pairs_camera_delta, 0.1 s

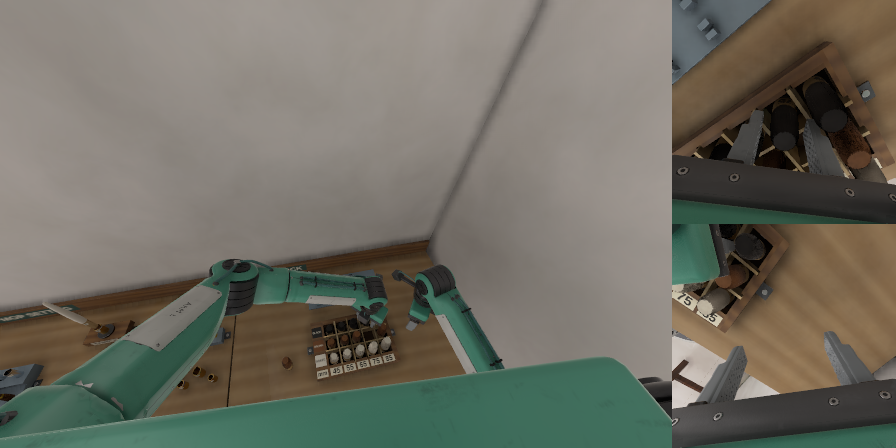R 248 286 723, 0 68 73, 48 -64 60, 80. L 106 337 804, 0 68 73, 83 40 -38, 42. Base. Head -6 47. Camera 881, 0 -68 -73

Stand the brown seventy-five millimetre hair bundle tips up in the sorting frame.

R: position x=+0 y=+0 z=+0 | L: position x=-1 y=-7 z=-7 | base forward=+0 left=+0 turn_left=+0.0
